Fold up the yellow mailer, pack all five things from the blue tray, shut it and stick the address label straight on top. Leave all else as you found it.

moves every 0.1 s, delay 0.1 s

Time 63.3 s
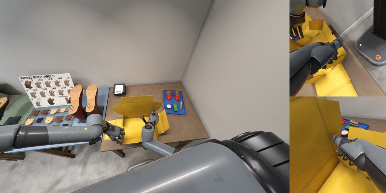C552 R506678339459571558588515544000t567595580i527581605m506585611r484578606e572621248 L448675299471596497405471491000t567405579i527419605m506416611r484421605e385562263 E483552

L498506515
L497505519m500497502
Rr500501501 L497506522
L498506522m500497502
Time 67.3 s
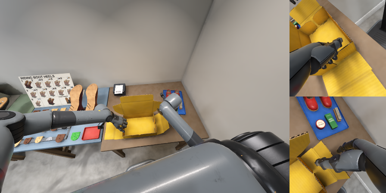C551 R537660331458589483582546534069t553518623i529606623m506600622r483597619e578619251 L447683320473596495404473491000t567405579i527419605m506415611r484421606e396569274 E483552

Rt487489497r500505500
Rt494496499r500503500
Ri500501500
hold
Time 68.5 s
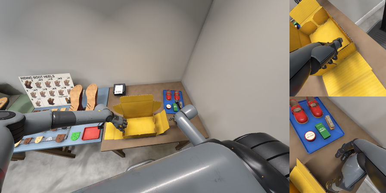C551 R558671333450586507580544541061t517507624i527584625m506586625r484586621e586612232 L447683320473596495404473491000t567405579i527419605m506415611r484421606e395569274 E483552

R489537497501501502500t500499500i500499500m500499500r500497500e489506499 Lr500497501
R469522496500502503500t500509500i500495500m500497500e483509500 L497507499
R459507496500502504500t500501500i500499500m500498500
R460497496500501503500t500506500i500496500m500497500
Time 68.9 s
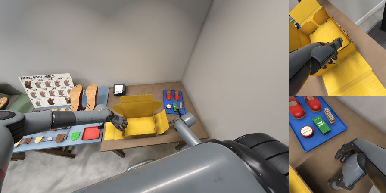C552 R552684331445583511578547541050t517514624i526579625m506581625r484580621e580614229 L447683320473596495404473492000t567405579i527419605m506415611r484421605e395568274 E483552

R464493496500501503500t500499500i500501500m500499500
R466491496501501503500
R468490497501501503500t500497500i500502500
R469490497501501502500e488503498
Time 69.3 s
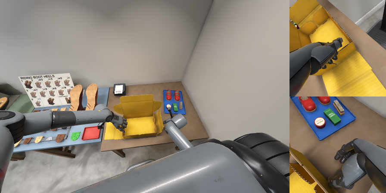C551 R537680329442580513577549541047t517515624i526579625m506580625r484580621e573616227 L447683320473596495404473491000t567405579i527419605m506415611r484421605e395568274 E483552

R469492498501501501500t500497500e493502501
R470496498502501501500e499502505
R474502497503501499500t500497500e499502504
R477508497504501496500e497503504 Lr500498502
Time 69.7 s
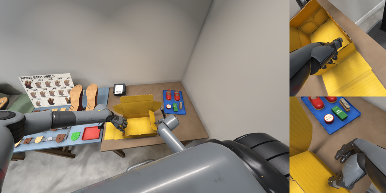C551 R525677328441579516577550541048t517515624i527579625m506580625r484580621e572617228 L447683320473596495404473491000t567405579i527419605m506415611r484421605e396569274 E483552

R481512498506501492500t499496500e495503505
R486513498509501487500e497503507
R490514498510500483500e495504507
R494514499510500481500e491505508
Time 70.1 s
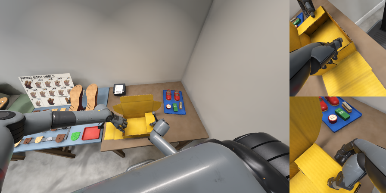C551 R518681326453584526584532544052t517511624i527579625m506580625r484580621e570619231 L447683320473596495404473491000t567405579i527419605m506415611r484422606e396569274 E483552

R497512500508500485500t499501500
Li500499501r500497502
Rt499502500
Rt500505500i500497500m500499500r500495500
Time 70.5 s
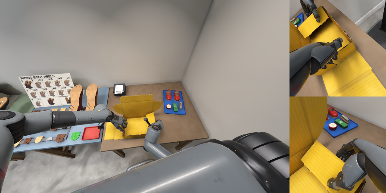C551 R517685326467588535587514546053t517511624i527580625m506580625r484580621e568620233 L447683320473596495404473491000t567405579i527419605m506415611r484422606e396569274 E483552

Rt501508500i500496500m500498500r501494500
hold
Ri500495500m500498500r500497500
R501504501501500498500t500505499i500494499m500498499r500498500 Lr500496501
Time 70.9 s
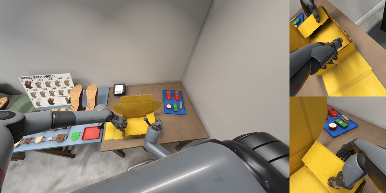C551 R517685326467588535587514546048t517515624i527580625m506578625r485575621e568620233 L447683320473596495404473491000t567405579i527419605m506415611r484422606e396569274 E483552

R501508500503500494500t499505499m500498499r500498500e502502508
R501511499503501492500i500494500m500498500r500498500e502502511 Li500498501
R502513498502502495500t499505500m500498500r500498500e501502509
R502513498500503498500i500495500m500498500r500498500e500501506
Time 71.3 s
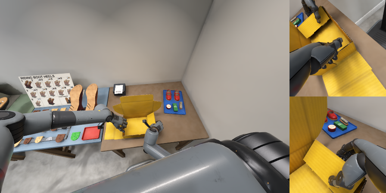C551 R517687326475589539589506546041t517519623i526576625m506576624r485572621e568620236 L447683320473596495404473491000t567405579i527419605m506415611r484421605e396569274 E483552

R503512498499503500500t499504500i500494499m500497500r500498500
R503510499499504500500t499506499i500494499m500497500r500497500
R503508498500504500500t499507499i500494499m500496500 Lr500498502
R502506499500503500500t499508499i500495500m500496500r500497500
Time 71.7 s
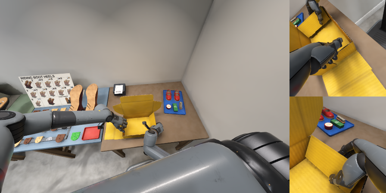C551 R519691325477589540591506541034t517522623i526572624m506573624r485570621e567621237 L447683320473596495404473491000t567405579i527419605m506415611r484421605e396569274 E483552

R502504499500503499500t499507499i500495500
R503502499500504499500t499508498i500494499m500496499r500497500
R504502498499504500500t499510498i500493498m500496499r500497500
R504502498499504500500t499511498i500493499r500497500
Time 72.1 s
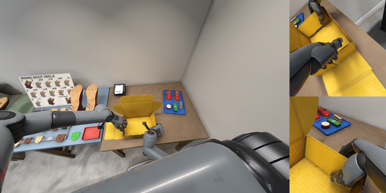C551 R520693324479589541593505536025t518526623i525567624m506568623r486566621e565621236 L447683320473596495404473491000t567405579i527419605m506415611r484421606e396569274 E483552

R504500499500504499500t499512497i500494499m500497500
R504499499500504499500t499514497i500493499m500497500r500498500
R505499499499504499500t499516496i500492498m500496500r500498500
R505499499500504500500t500517496i500492498r500497500
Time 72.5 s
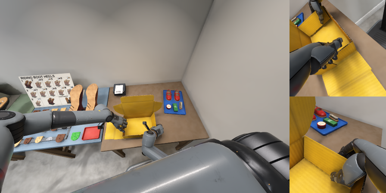C551 R520692323482589542595505530020t517527623i525565624m506564623r486563621e564621235 L447683320473596495404473491000t567405579i527419605m506415611r484421606e396569274 E483552

R504498499500503500500t501518495i499490497m500497499r500497500
R504498499500503499500t501520494i499489497m500496499
R504498500t502521494m500496499r500498500
Rt502522493i499489497m500496499
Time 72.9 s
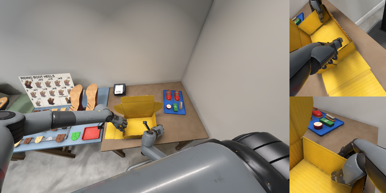C551 R521692322483589543596506526017t516529623i525563624m506562623r486560621e563621234 L447683320473596495404473491000t567405579i527419605m506415611r484421606e396569274 E483552

R503501501t503524492i499488497m500496499r500498500
Rt503525491i499487496m500495498
Rt503526491 Lr500497501
Rt503527490i499486495m500494498r500499500
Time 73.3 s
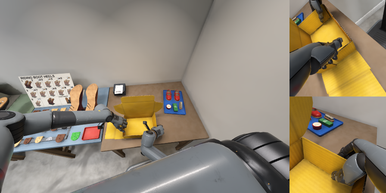C551 R521692322484589543597505525015t515530623i525562624m506560623r486558621e563621234 L447683320473596496404473491000t567405579i527419605m506415611r484421606e396569274 E483552

Rt504527490
Rt505528489i499485495m500493498r500498500
hold
Rt503517495i499491497m500496499r500499500 Li500499500
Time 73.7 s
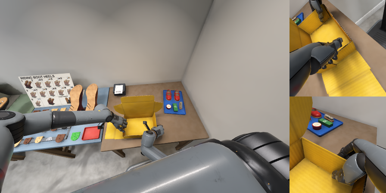C551 R521692322484589543597505525012t515531623i525561624m506559623r487557621e563621234 L447683320473596495404473491000t567405579i527419605m506415611r484421605e396569274 E483552

R501501502t500502500i500499500m500500499r500501500
R500502502t500499500i500501500m500502500r500502500
R499503502t500499500i500502500m500502500r500503500
R498503502t500500499i500502500m500503500r500503500
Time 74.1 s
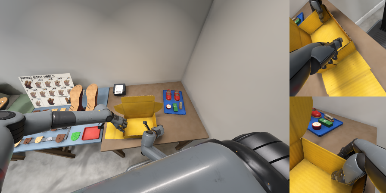C551 R521692322484589543597505525017t514527624i525562624m506560623r486558621e562621235 L447683320473596496404473491000t567405579i527419604m506415611r484421605e396569274 E483552

R497503503t500499499i500503500m500503500r500503500 L497506498i500500501
R497504503t501495500i501507500m500508501r499510500 Lr500497502
R498503502t502495500i501508500m500508501 Lr500497502
Rt502496500i501507500r499508500
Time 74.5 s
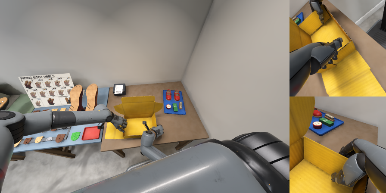C551 R520693323484589543597505525028t515523623i525568624m506567624r486566621e561621235 L447683320473596495404473491000t567405579i527420604m506415611r484421606e396569274 E483552

Rt502498500i500501500 Li500498501
Rt501500500
Rt501501500 L499506499
R501501501i500499500m500499500r500497499
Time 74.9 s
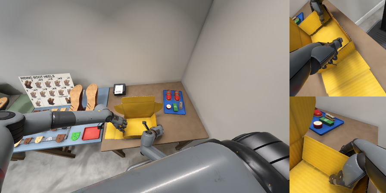C551 R520693323484589543597505526035t517520624i526571625m506570624r485571621e561621235 L446683320473596495404473491000t567405579i527420604m506415611r484421606e396569274 E483552

Rt500501500i500496500m500496500r501494499 Li500498502
R502501500
R502500500t499501500i500496500m500496500r500496500
Ri500496500m500496500r500496500
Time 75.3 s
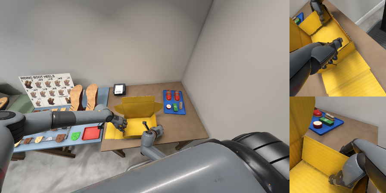C551 R521694323484589543597505526032t518519624i525568625m506567624r486566621e562621235 L447683320473596495404473491000t567405579i527420605m506415611r484421606e396569274 E483552

R501499501i500496500m500496500r500496500 Li500497501
Ri500495500m500496500r500496500
R500499501i500501500m500496500r500496500 Lr500498501
R500498501i500501500m500496501r500496500
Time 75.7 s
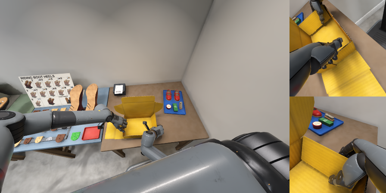C551 R521693323484589543597505525029t517518624i525564625m506562624r486561621e562621235 L447683320473596495404473491000t567405579i527419605m506415611r484421606e396569274 E483552

R500498500m500498501r500496500
R500498500t501517497i499491498m500497498r500498500
R500498501t503531491i499483494m500493495
Rt504541484i498478491m500489493r500494498
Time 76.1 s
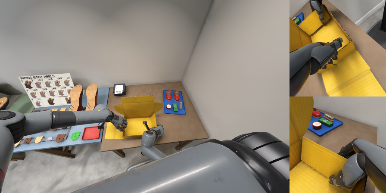C551 R521692322484589543597505525020t517525623i525562624m506560625r486557621e562621234 L447683320473596495404473491000t567405579i527419605m506415611r484421606e396569274 E483552

R500499500t504532487i498480491m500490495r500495498
R500498500t505531487i498478491m500488495
R500498500i498478491m500488496r500496499 Lr500497501
Rt505532486i498478491m500488496r500497499
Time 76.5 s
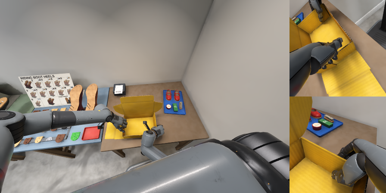C552 R522691322484589543597505525010t516531622i525558623m506557622r487555620e562621234 L447683320473596495404473491000t567405579i527419605m506415611r484422606e396569274 E483552

Rt506532486
Li500498500
R498501500
hold
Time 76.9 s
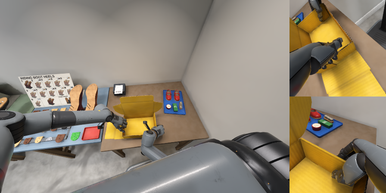C552 R522691322485589543597504525008t515531622i524556623m506555623r487553619e562621234 L447683320473596495404473491000t567405579i527419604m506415611r484422605e396569274 E483552

Li500499501r500496501
hold
Rt507531486i499482492m500493496 L498504498
Rt506524491i499486495m500495498 L499486499499500502500
R498501501t505516495i499490497m500497499r500501501 L503465501501500501500
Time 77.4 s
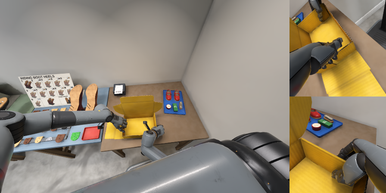C552 R522691322485589543597505525008t516531622i524556623m506555623r487553619e562621233 L446683319473596495404472491000t567405579i527418605m506415611r484419606e395567274 E483552

Rt504510498i499493498m500498500r500502501 L521460508505499498500i500501500r500501500
Rt504505499i500496499 L540469513507498495500r500503499e503489506
Rt503505499m500498499 L544482514507498495500e511497512
Rt503505499i500496499 L539491514505499496500e512503511
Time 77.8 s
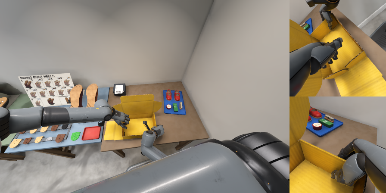C552 R522692322484589543597505525011t517529623i524557625m506555624r487555620e563621234 L458668324477597502403478488000t567405579i527419605m506415611r484420606e395561276 E483552

Rt501504499i500497499m500499499 L534496512504499497500
L533497512505499497500
Rt501504499 L540505515506499498500
L549514518507500500500
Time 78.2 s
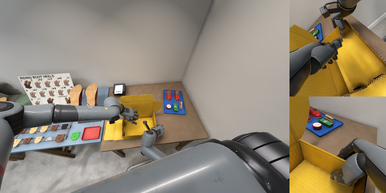C552 R522691322484589543597505526012t518528623i524558625m506556624r487555620e563621233 L474666330481598508403483484000t567405579i527419605m506415611r484421605e402566280 E483552

Rt501504499m500499500 L555518517507500501500
Ri500498499 L558517514507500500500
Rt501505499i500496499m500497500 L559514510
L556509506
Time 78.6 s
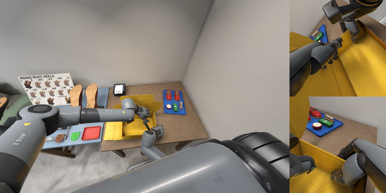C552 R522691322484589543597505525013t518528623i524558625m506556624r487555620e562621233 L495673336480597516403483483000t567405579i527419605m506415611r484421605e415577284 E483552

Rt500505499r500501500 L536504503
Rm500498499 L514502501
hold
hold
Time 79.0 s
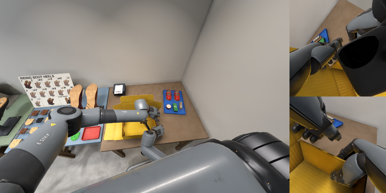C552 R521691322484589543597505525012t517527623i524557625m506555624r487556620e562621233 L511675338481597517403484483000t567405579i527419605m506415611r484421605e429583286 E483552

hold
hold
R501500499
R501499498
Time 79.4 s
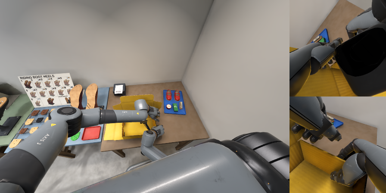C552 R522691322484589543597505525012t517527623i524557625m506555624r487556620e563621233 L511675338481597518403484483000t567405579i527419605m506415611r484421605e429583286 E483552

hold
hold
hold
hold
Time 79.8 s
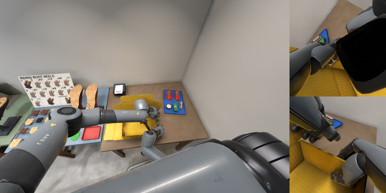C552 R522691322484589543597505525012t517527623i524557625m506555624r487556620e563621233 L511675338481597518403484483000t567405579i527419605m506415611r484421605e429583286 E483552

L500503496e500499500
L499506493500501500500
L499509495
L499510498
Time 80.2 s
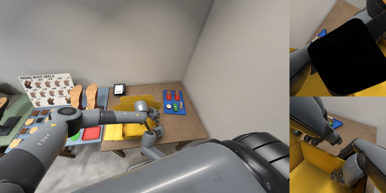C552 R522691322484589543597505525012t517527623i524557625m506555624r487556620e563621233 L510678336481597518403484484000t567405579i527419605m506415611r484421605e429583286 E483552

R500501500 L499509500
L498509500
R500501500 L496510500m500499501
R500502501 L494511500i500499500
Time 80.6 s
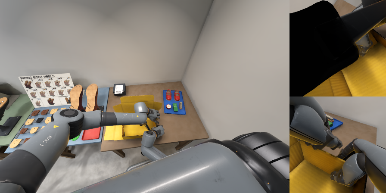C551 R522692322484589543597505525012t517528623i524557625m506555624r487556620e563621234 L511680337483597518402485484000t567405579i527420605m506417609r484421605e430585286 E483552

R500502501t500506499m500498499 L494511501
Rt500507499i500496499 L494510502m500498503
L494510502m500498504
R499500502t501507499i500494499m500496499 L493510502
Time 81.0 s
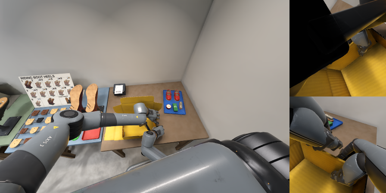C551 R522693322484589543597505525009t517530623i524556625m506555624r487556620e563621234 L511681337484597519402487485000t567405579i527420604m506417608r484421605e429586285 E483552

Ri500494498 Li500498500m500497505
Rt501506499m500496499
L494509502m500497506
hold
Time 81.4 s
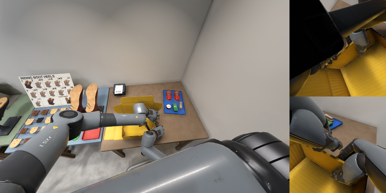C551 R522693322484589543597505525006t517531623i524555624m506553624r487556620e562621234 L510681337484597519402487485000t567405579i527420604m506417608r484421605e429586285 E483552

Li500498501m500496507
R500501501 L494510502m500495506
L493512502i500501500m500494506
R500502501 L492514502i500501500m500493506
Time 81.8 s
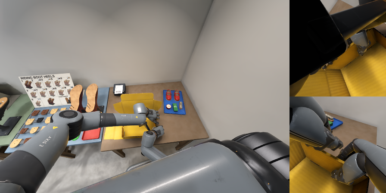C551 R522693322484589543597505525006t517531624i524555624m506553624r487556620e562621234 L510680337485597519402487485000t567405579i527418605m506418610r484421605e429586285 E483552

R500503501 L492515502
R500504502 L492516502m500492506
R500504502 L492516502
L492516502m500491507
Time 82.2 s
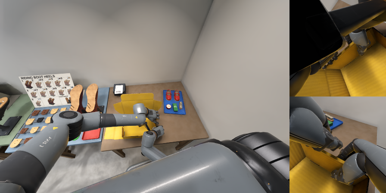C551 R522693323484589544597505525006t517531624i524555624m506553624r487556620e562621235 L510681337486597520402489485000t567405579i527419605m506418610r484421605e429586285 E483552

L492516502m500491507
Lm500490507
hold
Lm500489507
Rt500503499i500497499m500499499
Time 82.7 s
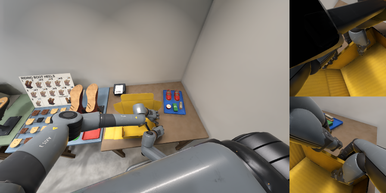C551 R522693323484589544597505525006t517531624i524555624m506553624r487556620e562621235 L510681337486597520402489485000t567405579i527419605m506417610r484421605e428586285 E483552

Rt500501500i500499500m500499500 L492517502m500489507
R500502502t500499500i500501500m500501500r500501500 Lm500489507
Rt500498500i500502500m500502500r500502500
Rt500498500i500502500m500502500r500503500 Lm500489507
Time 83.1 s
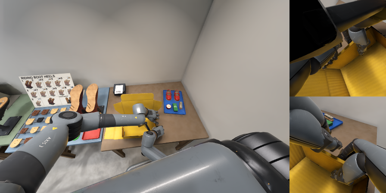C551 R522693323484589544597505525008t517530624i524556625m506554624r487556620e563621235 L510681337486597520402489485000t567405579i527419605m506416610r484421605e428586285 E483552

Rt500497500i500502500m500503500r500503500
Rt500494500i501509500m500510500r499509500
Ri501510500m500512500r499509501
Rt500498500
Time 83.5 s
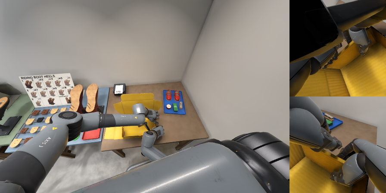C551 R522693322484589543597505526020t517525624i525562624m506561624r486563620e563621235 L510681337486597520402489485000t567405579i527419605m506416610r484421605e428587285 E483552

R501502504t500501500r500503500
R501503506m500502500
Rr500501500
hold
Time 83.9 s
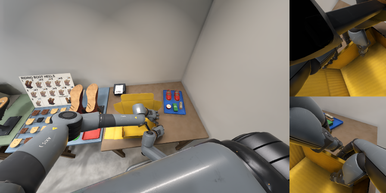C551 R522694323484589543597505525026t517525624i525568625m506568624r486568621e562621236 L510681337486597520402489485000t567405579i527419605m506416610r484421605e428587285 E483552

hold
Rt500506500i500496500m500496500r500495500 L498507502
L501497503
Rt500505500i500495500m500496500r500495500 L499490503
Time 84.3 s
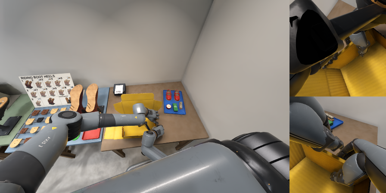C551 R522694323484589543597505525019t517529624i525565625m506565624r486564621e562621235 L510679337484597519402487484000t567405579i527419605m506412614r484421605e428585285 E483552

Rt500505500i500495500m500496500r500495500 L492485501499499504500m500495502
Rt500505500i500495500m500496500r500495500 L474484497m500503498
Rt500500499i500501500m500496501r500495500 L454486495m500508495
Rt500499499m500496500r500495500 L441482492m500508495e452474490
